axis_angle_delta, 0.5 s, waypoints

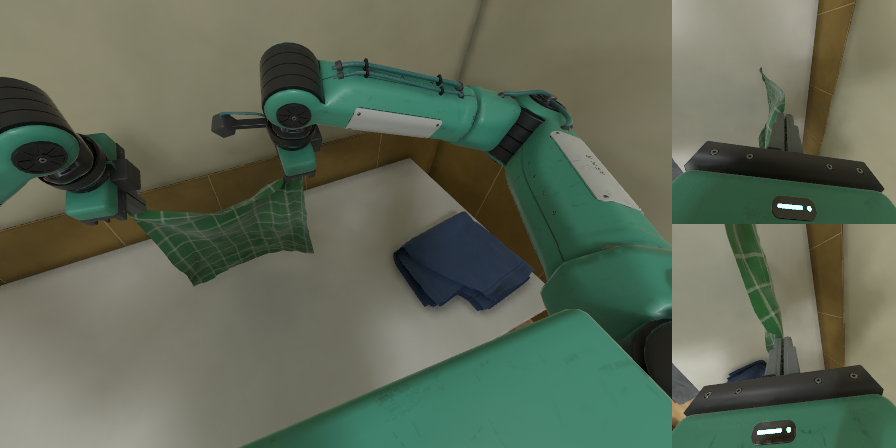R 560 -91 1200, 41 0 -91, 91 1 41, 2. L 563 169 1200, 41 -5 -91, 90 -9 42, 1. Base. Head -20 49. Camera 127 -20 1545, 62 -23 -75, -34 -94 0

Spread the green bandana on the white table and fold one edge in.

right position: 0.5 -0.5 -0.3; rotation: 0.90 0.38 -0.19 0.3; gripper: 0.3
left position: 0.5 -0.6 -0.2; rotation: 0.78 0.61 -0.12 0.2; gripper: 0.3
base: -4.0 1.7 5.4
head: -0.1 0.0
